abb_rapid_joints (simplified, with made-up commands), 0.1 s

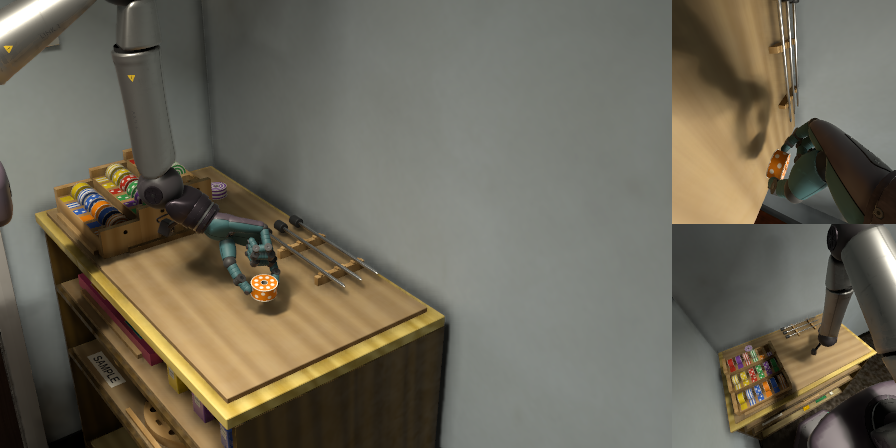R joints 12 63 -4 113 31 -50 -63, 486 -231 69, -4 -74 -67, 100 1 -7, 26, tips 15 17 125, 15 73 125, 7 44 66, -10 41 60, -22 41 54. Torso joints 720. Base. Camera -114 -1224 784, 54 70 -46, 79 -61 0
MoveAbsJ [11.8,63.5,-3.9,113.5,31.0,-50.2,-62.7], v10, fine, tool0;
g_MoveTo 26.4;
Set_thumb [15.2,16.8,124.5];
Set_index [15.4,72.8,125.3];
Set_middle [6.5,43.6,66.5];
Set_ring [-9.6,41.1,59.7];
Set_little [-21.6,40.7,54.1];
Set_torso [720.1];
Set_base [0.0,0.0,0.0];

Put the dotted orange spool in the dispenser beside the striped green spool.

MoveAbsJ [11.2,54.8,1.2,117.0,33.4,-40.5,-61.0], v400, fine, tool0;
g_MoveTo 11.8;
Set_thumb [15.2,23.8,123.4];
Set_index [16.0,66.6,124.4];
Set_middle [6.5,44.6,65.8];
Set_ring [-10.6,41.9,58.8];
Set_little [-21.4,40.7,54.0];
Set_base [0.0,-0.1,0.0];
